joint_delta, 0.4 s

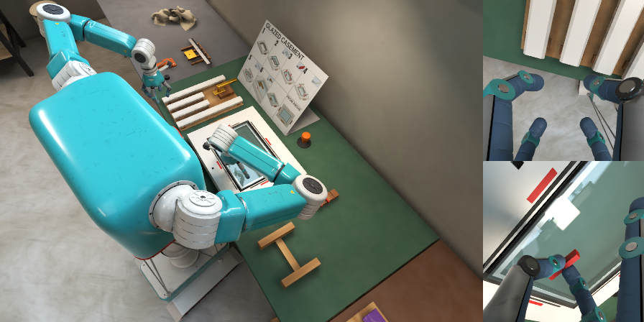R joints 59 32 -75 128 -134 97 -66, 326 -74 92, 30 6 -95, 93 -22 28, 0, tips 0 -7 123, 83 0 119, 0 7 122, -76 0 122. L joints 32 92 -52 133 -102 71 11, 293 388 105, 1 -1 -100, 75 -66 1, 58, tips 0 36 123, 35 0 123, 0 -36 123, -35 0 123. Torso joints 536. Base. Camera -37 -491 967, 36 39 -85, 74 -67 1

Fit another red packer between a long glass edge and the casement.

R503394516364632502475499t500510494i502500499m500485491r500500501 L500500500500500500500499t500500501i500500500m500500500r500500500 B500500500
